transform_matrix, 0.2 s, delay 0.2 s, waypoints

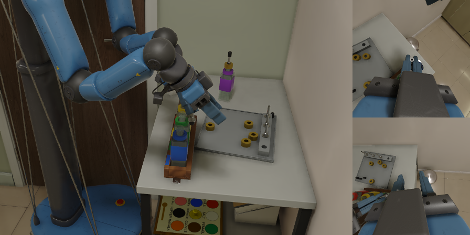R 609 -247 291, 60 29 -74, 44 -90 0, 42. L 512 -145 221, 54 -40 -74, -60 -80 0, 7. Base. Camera 771 -1067 807, -26 80 -54, 94 33 2
right matrix: 0.669 0.439 0.600 0.609 0.326 -0.899 0.294 -0.247 0.668 -0.001 -0.745 0.291; gripper: 0.042
left matrix: 0.592 -0.601 0.537 0.512 -0.449 -0.799 -0.399 -0.145 0.669 -0.005 -0.743 0.221; gripper: 0.007
base: 0.000 0.000 0.000

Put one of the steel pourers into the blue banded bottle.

right matrix: 0.669 0.439 0.600 0.609 0.326 -0.899 0.293 -0.247 0.668 -0.001 -0.745 0.290
left matrix: 0.585 -0.620 0.523 0.483 -0.461 -0.784 -0.415 -0.167 0.667 0.001 -0.745 0.226; gripper: 0.000
